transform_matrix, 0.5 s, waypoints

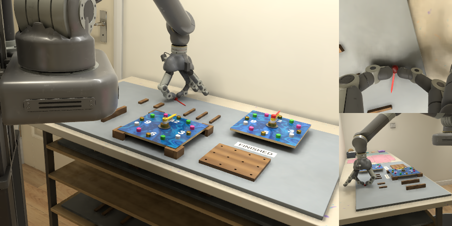R 478 567 22, 0 0 -100, 95 33 0, 8, tips 0 -18 158, 30 121 161, 0 13 160, -30 123 158. Base. Camera 70 -727 487, 27 89 -36, 96 -26 6
matrix: -0.325 0.946 0.002 0.478 0.946 0.325 0.002 0.567 0.001 0.003 -1.000 0.022; gripper: 0.008; thumb: 0.000 -0.018 0.158; index: 0.030 0.121 0.161; middle: 0.000 0.013 0.160; ring: -0.030 0.123 0.158
base: 0.000 0.000 0.000

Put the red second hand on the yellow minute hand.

matrix: -0.421 0.907 0.003 0.469 0.907 0.421 0.004 0.545 0.002 0.005 -1.000 0.054; gripper: 0.000; thumb: 0.000 -0.015 0.157; index: 0.030 0.117 0.164; middle: 0.000 0.010 0.159; ring: -0.030 0.115 0.165
